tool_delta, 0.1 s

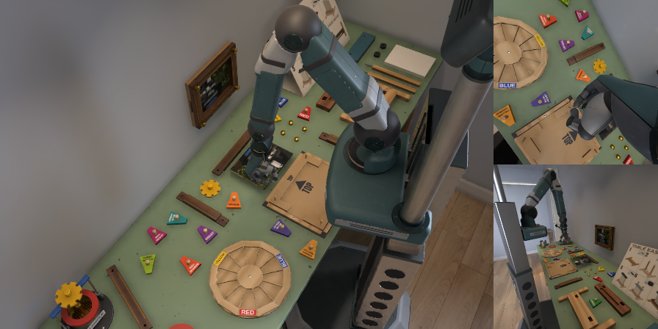R 34 1244 853, 58 80 -17, -77 60 22, 0, tips 18 37 106, 18 57 108, 6 44 74. Base. Camera 1424, -3 80 60, 100 3 0

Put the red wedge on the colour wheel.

R500512516500500500501t500500499i499500500m500500500 B500500500
